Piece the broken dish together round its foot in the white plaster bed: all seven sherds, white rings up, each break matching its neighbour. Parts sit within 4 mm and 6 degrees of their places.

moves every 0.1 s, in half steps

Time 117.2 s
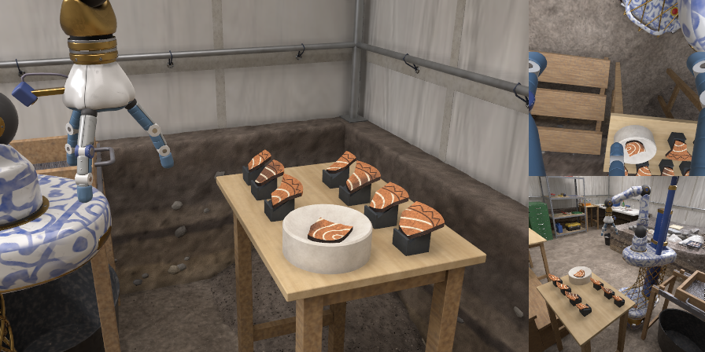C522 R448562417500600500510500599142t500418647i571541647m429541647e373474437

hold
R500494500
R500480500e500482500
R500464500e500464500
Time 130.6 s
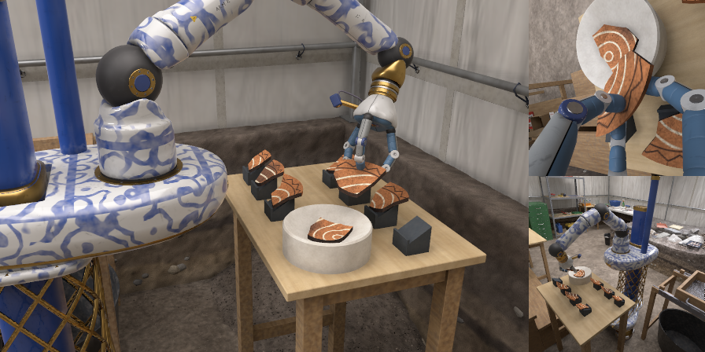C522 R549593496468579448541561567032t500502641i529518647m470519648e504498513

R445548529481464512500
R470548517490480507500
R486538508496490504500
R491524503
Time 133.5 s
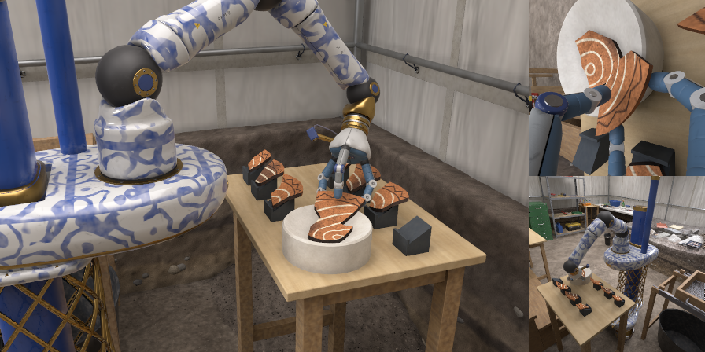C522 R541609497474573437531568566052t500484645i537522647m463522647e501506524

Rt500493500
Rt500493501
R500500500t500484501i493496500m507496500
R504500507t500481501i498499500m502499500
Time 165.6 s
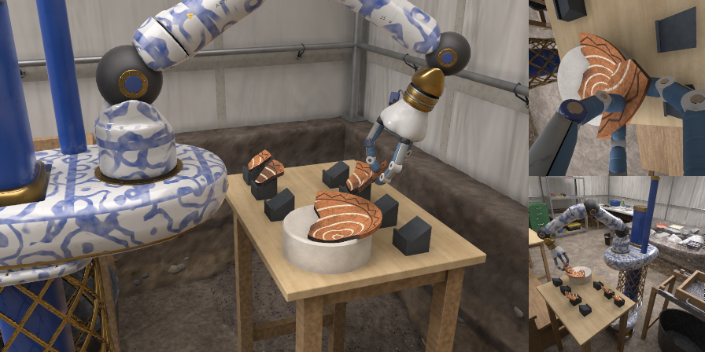C522 R556590484461590520579544457031t500502641i529519647m471519646e512496493

R453498432509560516500
R453502432511560515500
R450504432514560512500
R452506430514560509500
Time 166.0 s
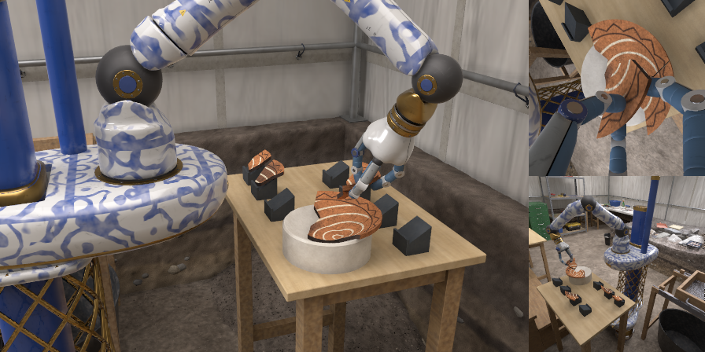C522 R545590470468583546547556432031t500502641i529519647m471519646e511491480

R452512430515558508500
R450526432517558506500e502504438
R451538436515556505500
R463544452511542503500
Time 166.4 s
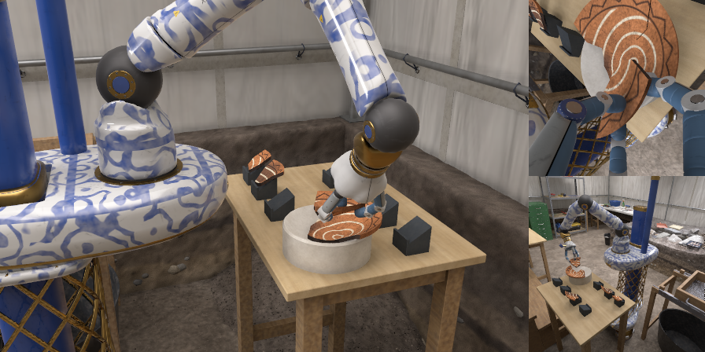C522 R536597456489575565514566426032t500502641i529519647m471519646e511492466

R477544469507526502500
R488536484504516502500
R492522491501508501500
R496510496500504500500
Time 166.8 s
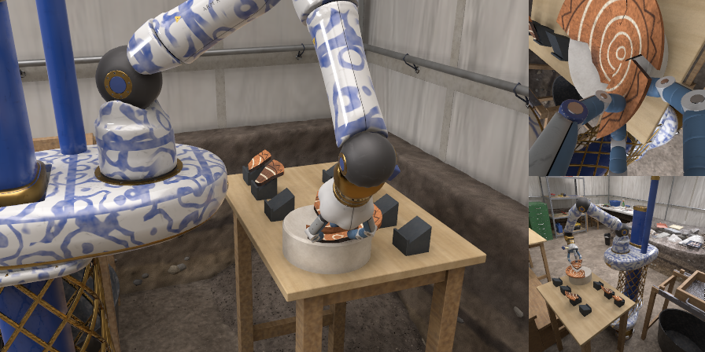C522 R533604453495573568505568427031t500502641i529519647m471519646e513496459

hold
hold
hold
R500506500497500500500
R501514501496500498500
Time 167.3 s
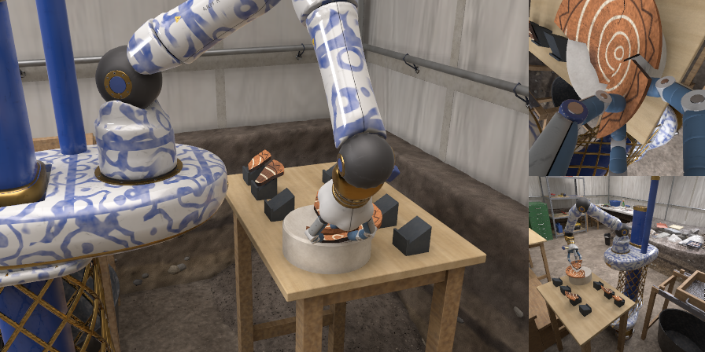C522 R533604453496574568505568427031t500502641i529519647m471519646e514497459

R503518503
R504518504
R504514504
R503510506
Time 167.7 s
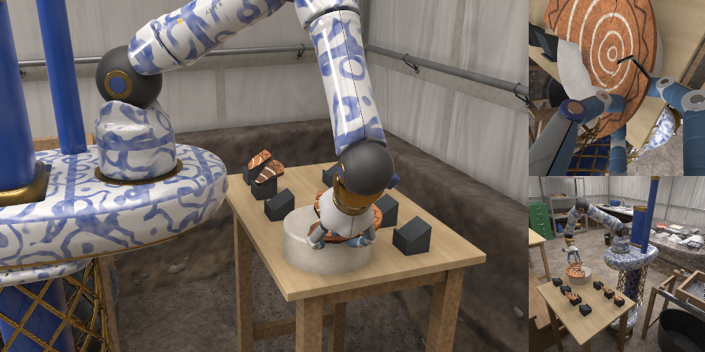C522 R534608454496574567505567426032t500502641i529519647m471519646e515499459

R503506506
R504506504
hold
hold
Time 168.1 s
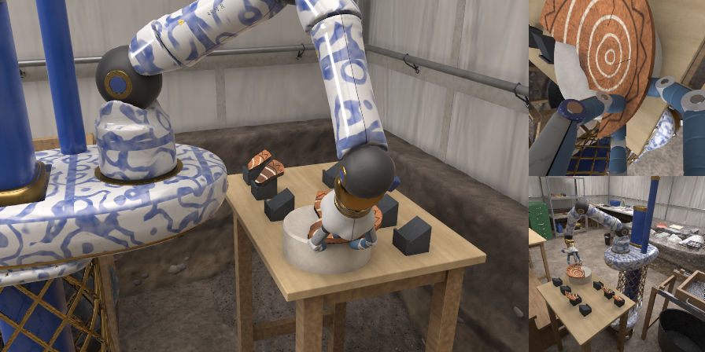C522 R535610455496574567505567426032t500502641i529519647m471519646e515500459

hold
hold
Rt500486508i506504500m494504500
Rt500494502
Rt500494501i507503500m493503500
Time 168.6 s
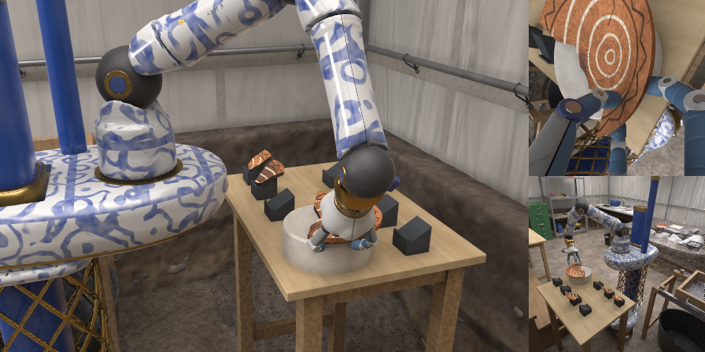C522 R535609455496574567505567426039t500494645i532521647m467521646e515500459

Rt500494501i506502500m494502500
Rt500494501i504500500m497500500
Rt500494501i502500500
Rt500494500m500499500
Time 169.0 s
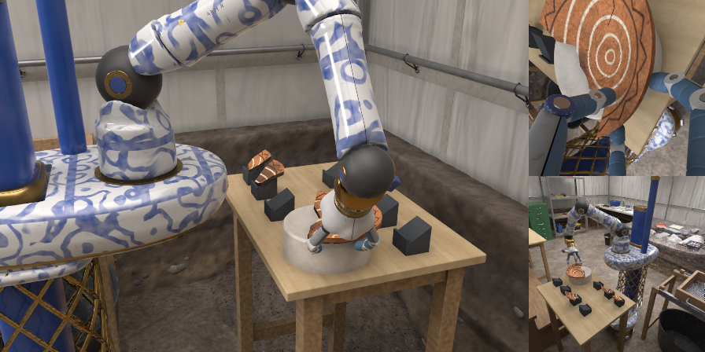C522 R535609455496574567505567426049t500489645i537522647m463523646e515500459

Rt500495499
Rt500495499
Rt500494500i500499500
Rt500492501
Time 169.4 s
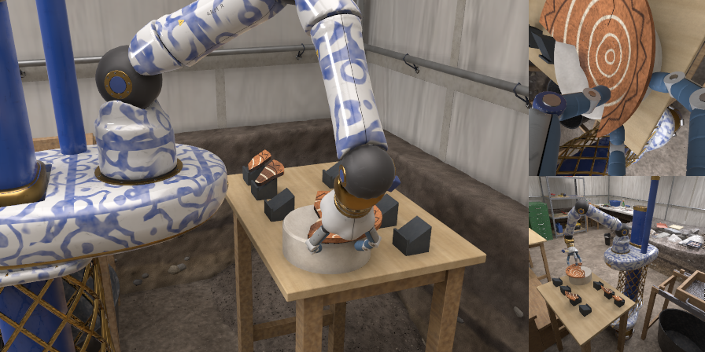C522 R535609455496574567505567426053t500483645i537522647m463522646e515500459

Rt500491501
Rt500484501i493496499m507496500
R500500492t500481501i498499499m502499500
R501500483t500483501i501501500m499500500
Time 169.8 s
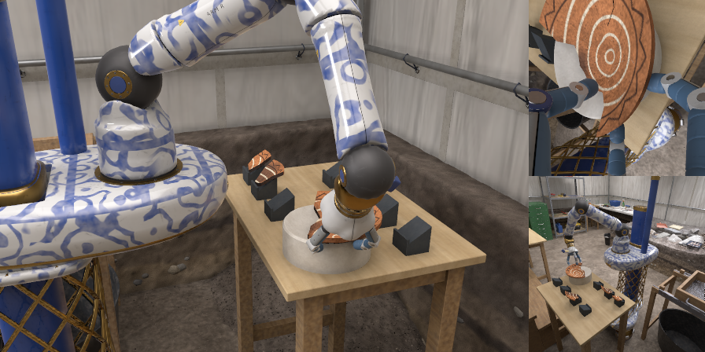C522 R535609454496574567505567426059t500466646i534519646m466520647e516500458

R501494475
R501482472t500496500
R501458480500496500500
R497440500497492500500
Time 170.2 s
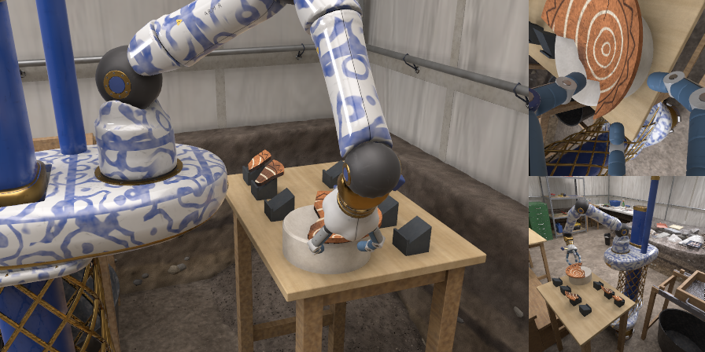C522 R535605449495574567506567426070t500457647i537522647m463521646e514498456

R491442546492476500500e477448560
R484454591487460498500e473444591
R479470615485452498500e464448599
R476484618483450497500e460456595
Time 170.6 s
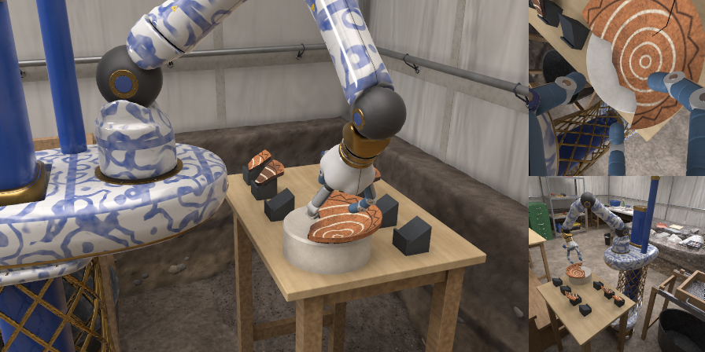C522 R531595465481580557526560424070t500457647i537522647m463521646e507486473

R475490619485448495500e456464590
R476494621486448494500e453470585
R476496621488450492500e451474579
R475496619488450490500
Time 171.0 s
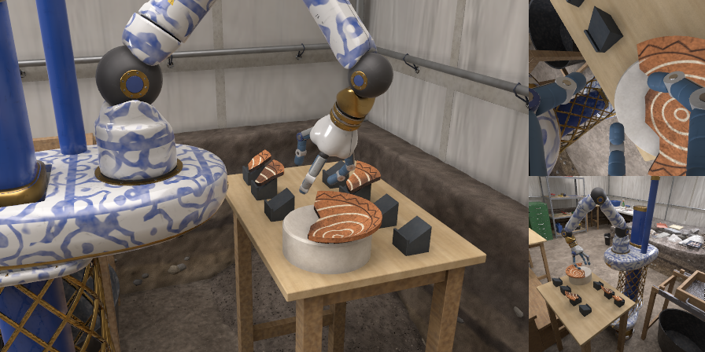C522 R526594491467587536557549434070t500457647i537522647m463521646e497479492

R475498619489450488500
R475498619489450488500
R475498619491450487500
R475500619492450486500
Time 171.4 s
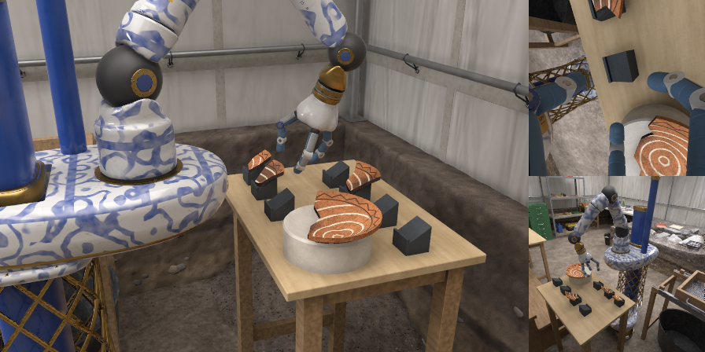C522 R520594517466593515583538458070t500457647i537522647m463521646e486476506

R473502618493450484500
R475504619496450484500e457512559
R475506619498450483500
R475512617498452483500
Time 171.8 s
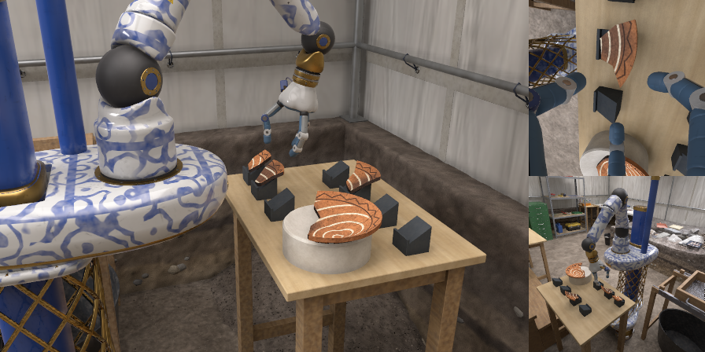C522 R514595543475597499596525492070t500457647i537522647m463521646e476479519

R473520615499452484500
R475528608502454485500
R478530588503462486500
R485530566505472490500
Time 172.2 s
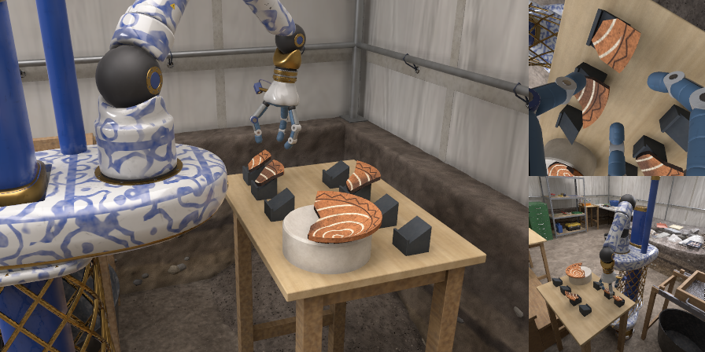C522 R509600566487599492596514525070t500457647i537522647m463521646e470486530

R491522544503482494500
R495514527502488496500
R495508513
R500502503
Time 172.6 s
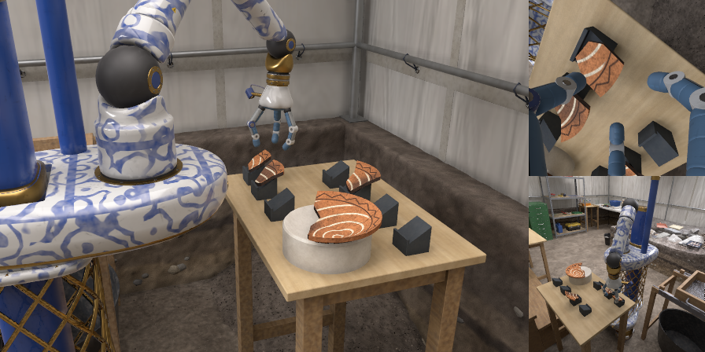C522 R507604573491599492593511534070t500457647i537522647m463521646e469489534

hold
hold
hold
hold
Rt500509500i496497501m503498502
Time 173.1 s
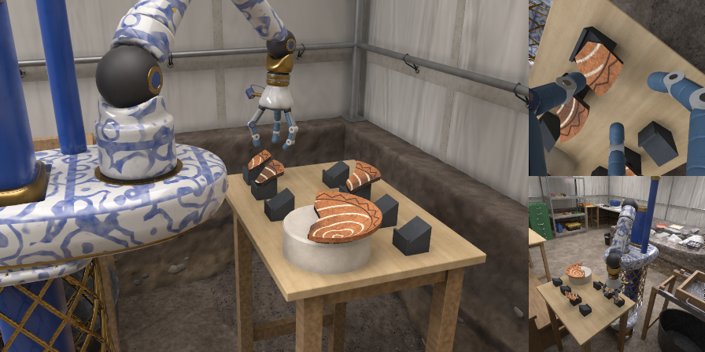C522 R508604573491599492593511534070t500457647i537522647m463521646e469489534

Ri496498501
Ri496497501m504498501
Ri495497500m506497500
Ri495497500m506497500
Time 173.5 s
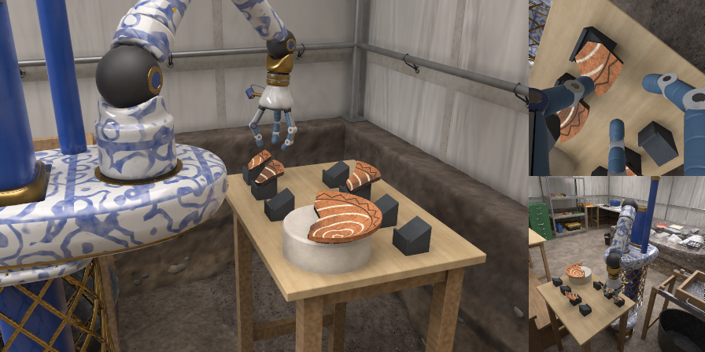C522 R508604573491599492593511534056t500466647i532518648m468519648e469489534

Ri494497500m506497500
Ri495497500m506497500
Ri495497500m506496500
Ri494497499m506496499
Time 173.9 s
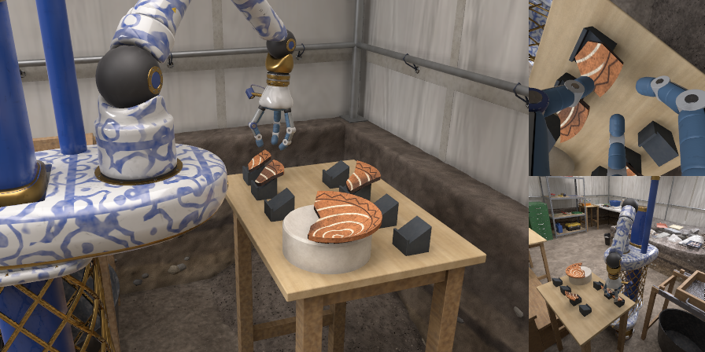C522 R508604573491599492593511534047t500466647i526515648m475515648e469489534

Ri494497499m506496499
Ri494497499m506496499
Ri495497499
R500502500
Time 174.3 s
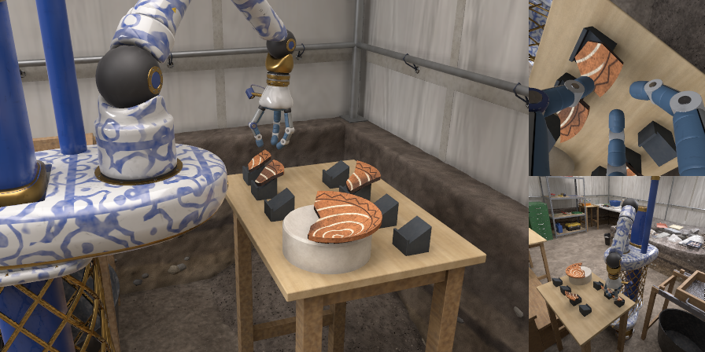C522 R508604573491599492593511534037t500466647i520512647m481511647e469489534

R501510501500500506500
R504522502498500510500i499499500
R506532500498500513500
R500536500497498514500
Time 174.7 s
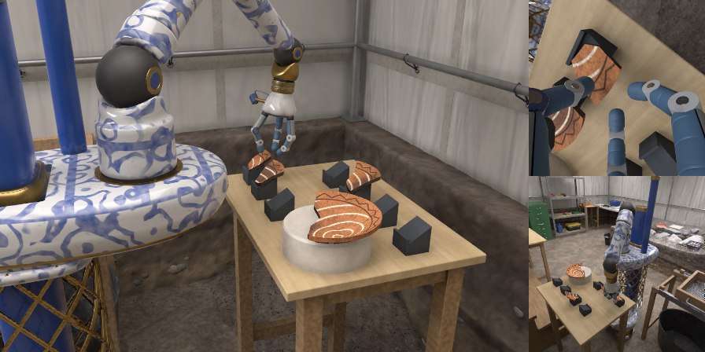C522 R508609573484598491592518534035t500466647i518511646m481510647e473493536

R490532498498498513500
R480524494498500510500
R476514492
R482506492
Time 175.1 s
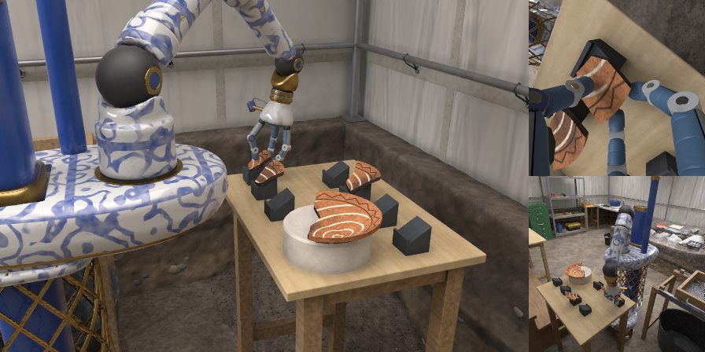C522 R504614572478597489591524534035t500466647i518510646m481510647e476497537

R489502497
R493500498
R496500498
hold
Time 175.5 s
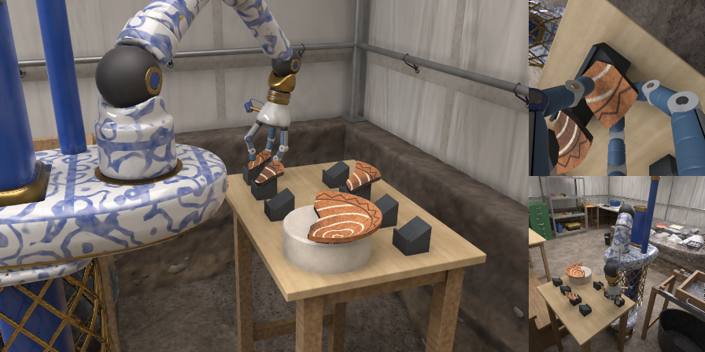C522 R503614571478597489591524534035t500466647i518510646m481510647e475496537

hold
hold
hold
Rt500504502
Rt500507501
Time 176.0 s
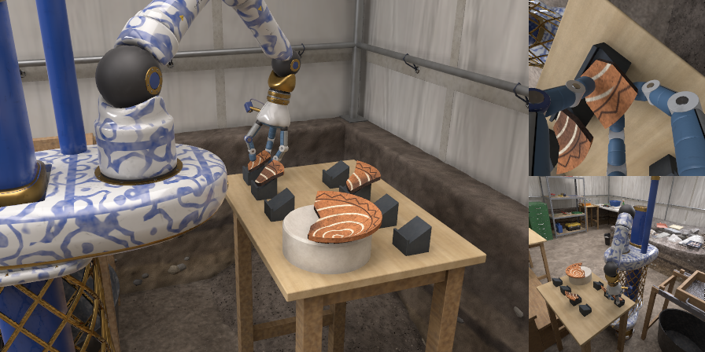C522 R503614571478597489591524534034t500468648i518510646m481510647e475496537

Rt500511498
Rt500513496
Rt500512496
Rt500510497
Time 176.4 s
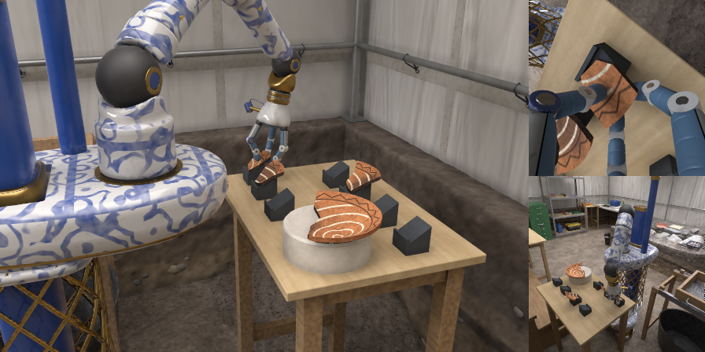C522 R503614571478597489591524534025t500481644i518510646m481510647e475496537

Rt500508498
Rt500507499
hold
Rt500507499
Rt500508499
Ri499498500
Rt500507498m501500499
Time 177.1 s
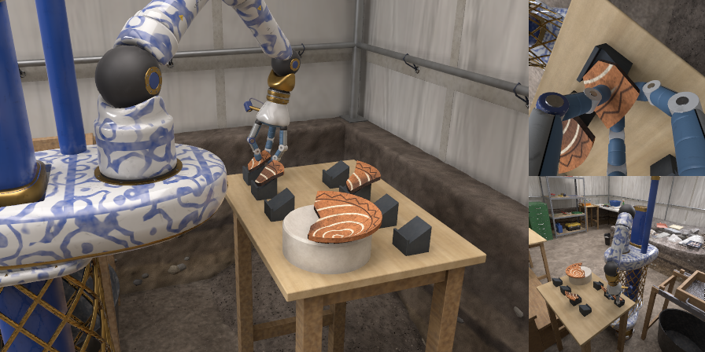C522 R502614571478597489591525534023t500484646i519512647m481511647e475496537

R504500502i499496499
R504496502m502499498
R503490500e493496501
R501484499
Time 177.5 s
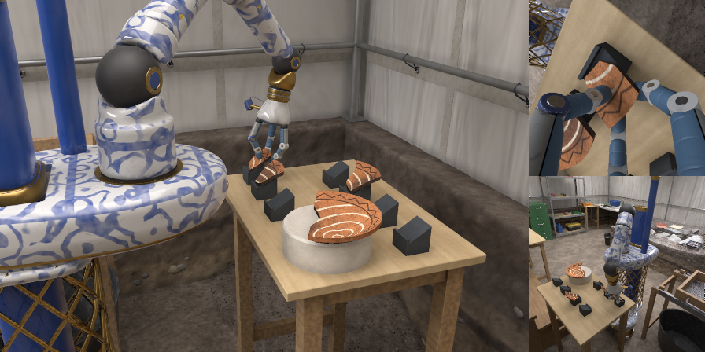C522 R503612571478597489591525534022t500485646i519510647m482512646e475496537

R500480500i499500500m499497501
R501476499t500506498i499500499m499496501
R500470497500502500500i499501499m500494501
R500464494499504501500t500505499m500495500
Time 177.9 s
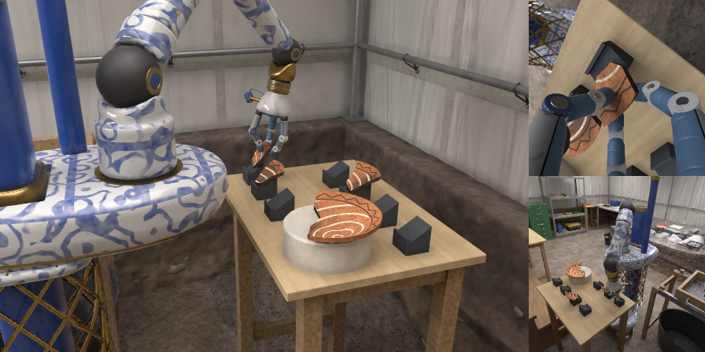C522 R503607571478597489591524533019t500489645i518512646m481509647e473492535

R502460493499504501500t500505499i500499500m501496500
R502458490499506501500t500505498i500497500m502499499
R500460489500508503500
R502468490500508503500
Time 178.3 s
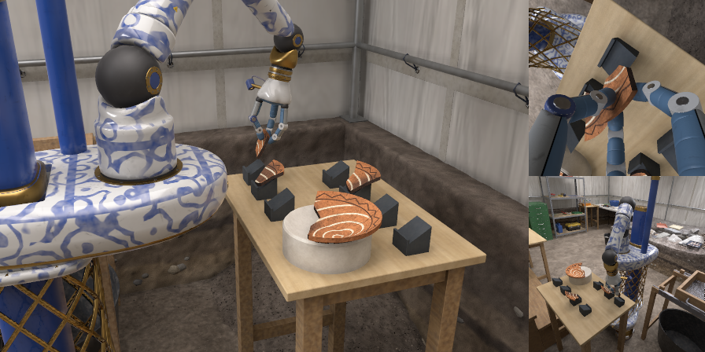C522 R503598569476597490592526529018t500491645i518511646m482509647e472487531

R502482493
hold
hold
hold
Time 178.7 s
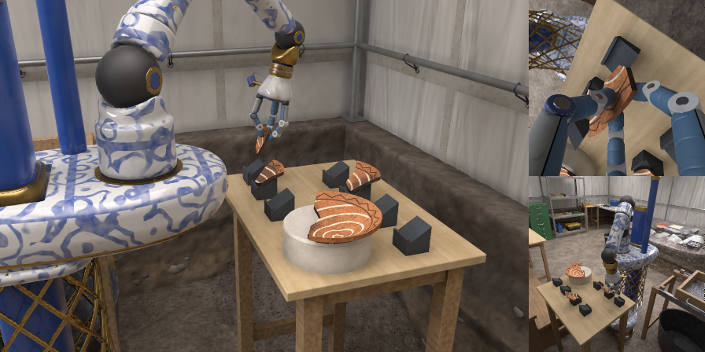C522 R503597568476596490592526528018t500491645i518511646m482509647e472486530

R502492487499508501500
R504482472500518503500
R506480456500528506500
R506480442498536507500
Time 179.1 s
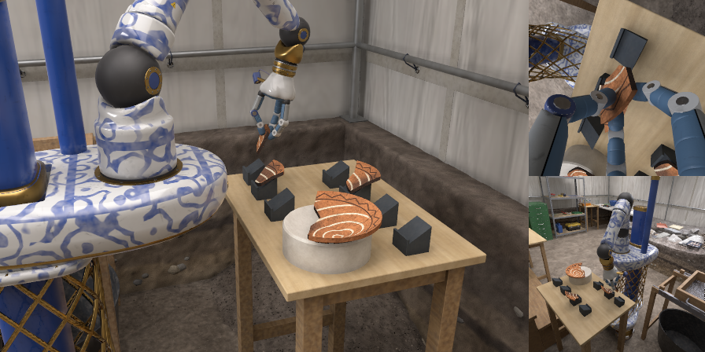C522 R504593561472596494595529512018t500491645i518511646m482509647e472483526

R508482427498546510500
R510484414500556511500
R512488404501562513500e510470449
R510492403501562513500
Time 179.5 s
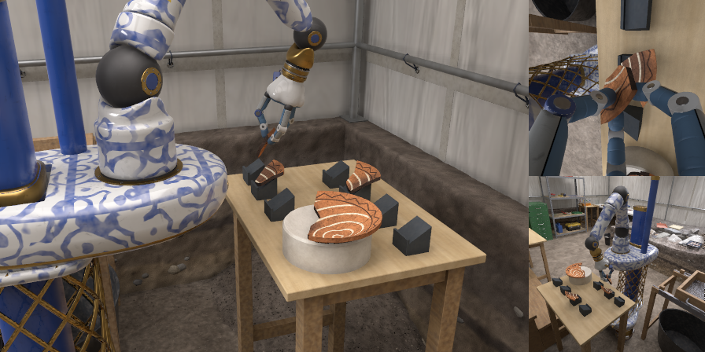C522 R506590542464593509589537472018t500491645i518511646m482509647e475476515

R509494401502562511500
R509496401505564512500
R509498401507564510500
R509500401507564510500
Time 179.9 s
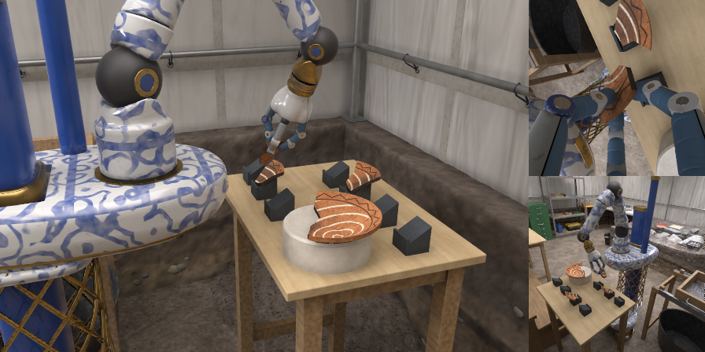C522 R508590521467589531562546436018t500491645i518511646m482509647e478470502

R508500400508564509500
R508502400510564507500
R509502401510562507500
R508504403510562505500e526502454
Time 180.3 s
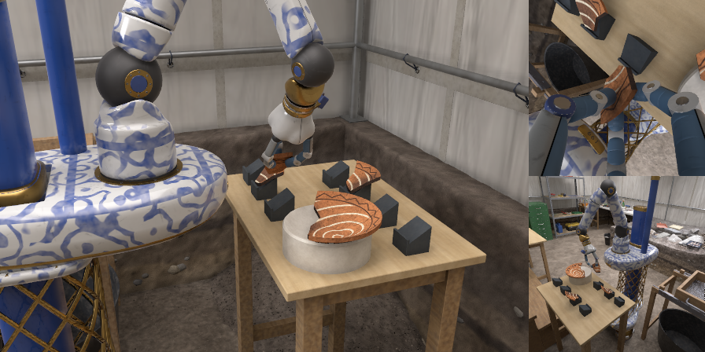C522 R511590499482584551522554419018t500491645i518511646m482509647e482469490

R508506403510564502500
R506508404510564502500
R508512403511564500500
R506518404513562499500
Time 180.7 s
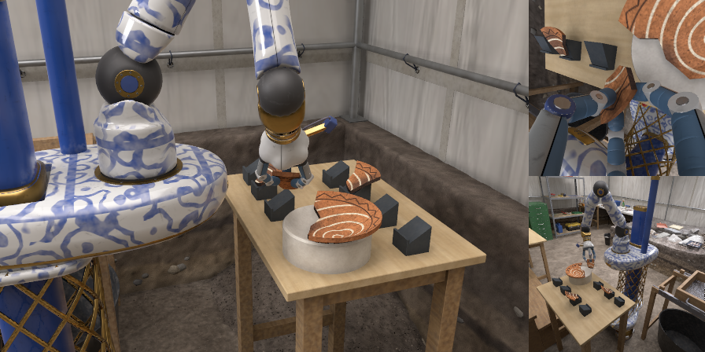C522 R513592478510578561482562424018t500491645i518511646m482509647e490471478

R506530404511562498500
R506542410509560497500
R505546432506546497500
R503544456503530497500e545552455
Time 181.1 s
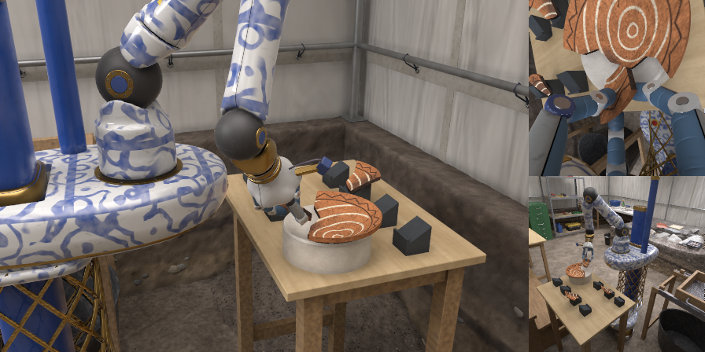C522 R515601461535574558456567440018t500491645i518511646m482509647e501481462

R501532475500518497500
R500520486500510497500
hold
R500502500500502500500
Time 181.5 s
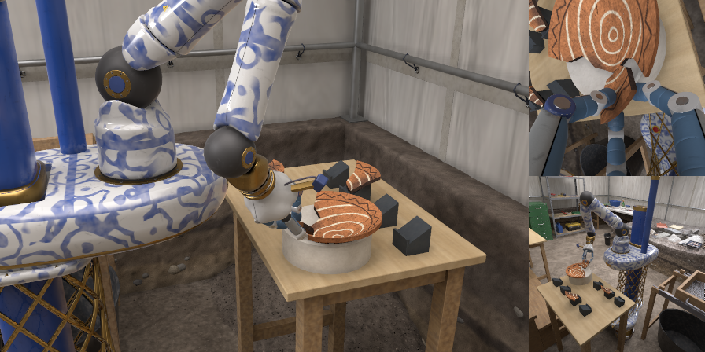C522 R515605458540573555454568444018t500491645i518511646m482509647e506487457

hold
R500500500
R501500499501498499500
R500508497510494490500
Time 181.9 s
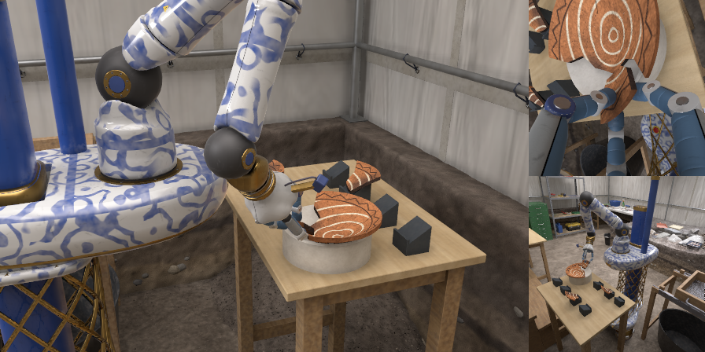C522 R515605458541572557455570444018t500491645i518511646m482509647e506487457

R500518497518492484500
R503522497513494488500
R506518500
R506514503
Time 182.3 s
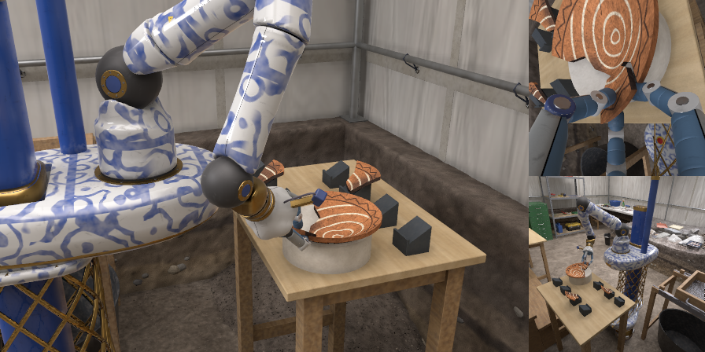C522 R516609458543564563462577448018t500491645i518511646m482509647e511496448

R506510500
R506508500
R506506500
R503504500
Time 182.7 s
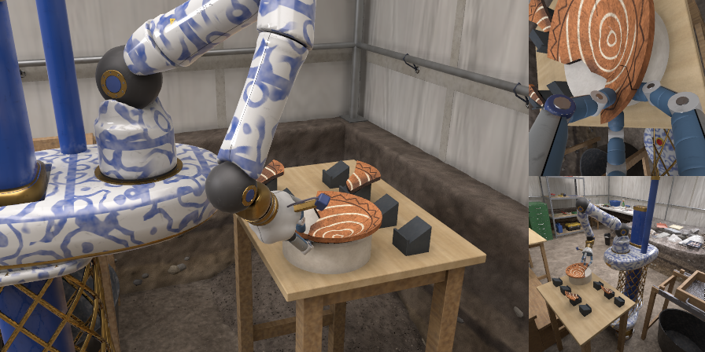C522 R517611458543564563462577448018t500491645i518511646m482509647e512498448

hold
hold
hold
Rt500496499i504502499m496502499
hold
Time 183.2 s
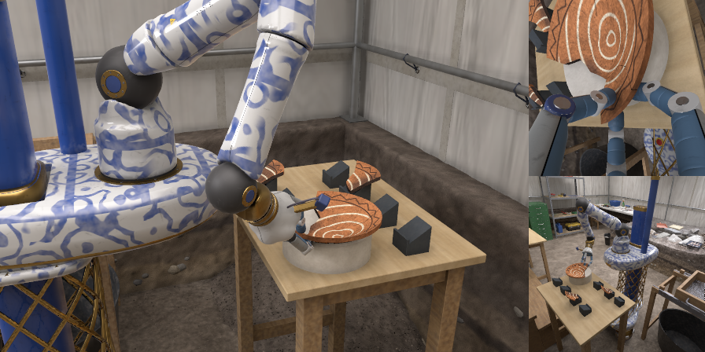C522 R517611458543564563462576448019t500490645i518511646m482510647e512498448

Rt500495499
Rt500495499i505503500m495503500
Rt500494500i506503501m495503501
Rt500492501i507503501m495504500
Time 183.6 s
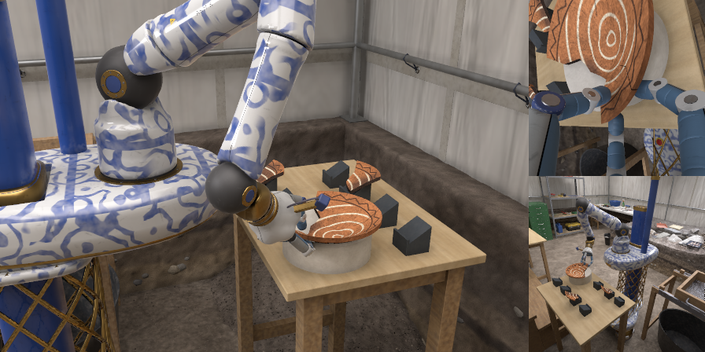C522 R517611458543564563462576448032t500483644i524514646m476513646e512498448

Rt500490502i507503501m495504500
Rt500490502i506503500m495504500
Rt500490502i506504500m494504500
Rt500490501i506504500m494504500
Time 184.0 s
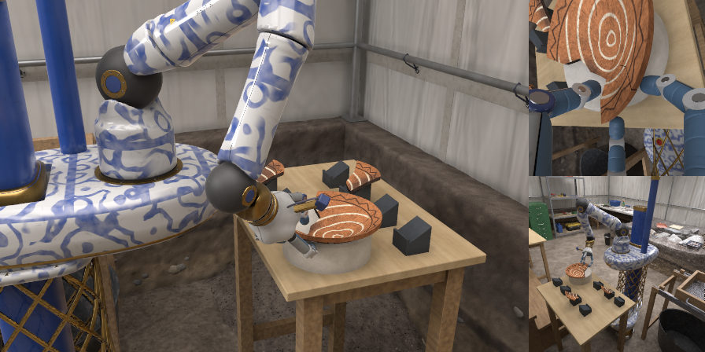C522 R517611458543564563462576448050t500472646i531518646m470517647e512498448

Rt500491501i506504500m494503500
Rt500491500m494503500
Rt500495500i499499500m499500500
R495500494t500494500i501500500m497502500
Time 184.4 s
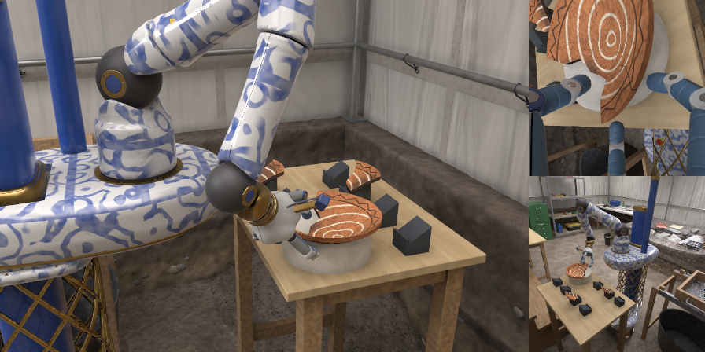C522 R517611458543564563462576448065t500461647i536521646m464520647e512498448

R488500487
R484492480i502501500
R481482477
R484460485500498500500t500499500
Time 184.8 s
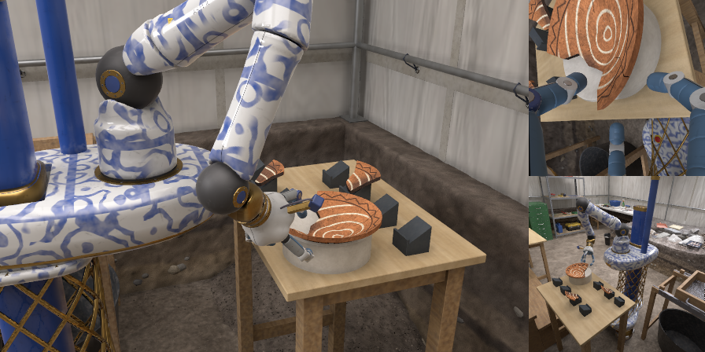C522 R514609454543564563462576448069t500458647i537521646m463522647e510497445

R489440502499490501500
R496436539491464505500e469428581
R503444577483440508500e465426618
R505464596479430506500e460438622
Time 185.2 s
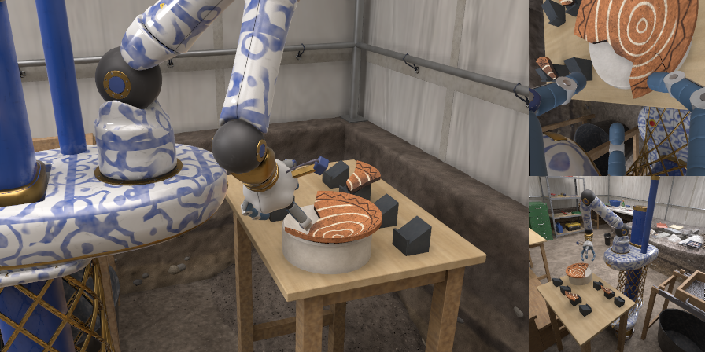C522 R512597462525570567474571435070t500457647i537521646m462522647e503483461

R505480599479426503500
R505488599477426502500
R506492601477426499500
R505494602479426495500
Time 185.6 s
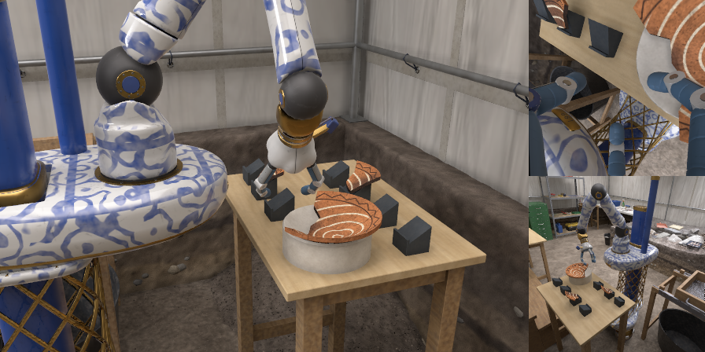C522 R512594484488582556515558420070t500457647i537521646m462522647e493474483

R505496602482428492500
R503498603482428489500
R502498602484428485500
R502500602486428483500e461502567
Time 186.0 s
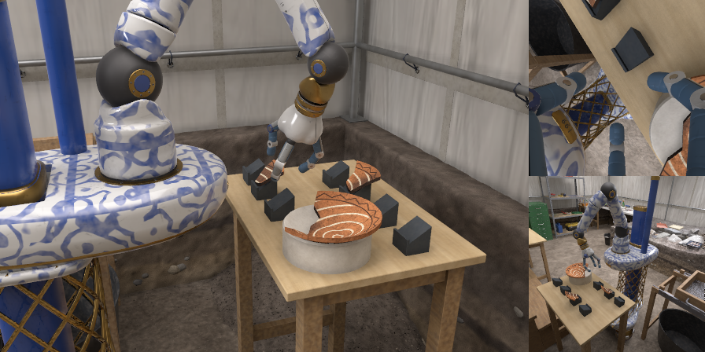C522 R513594503471589534556545431070t500457647i537521646m462522647e484472499

R502502602488428481500
R502506602489428480500
R501508600494428479500
R499516599497428479500
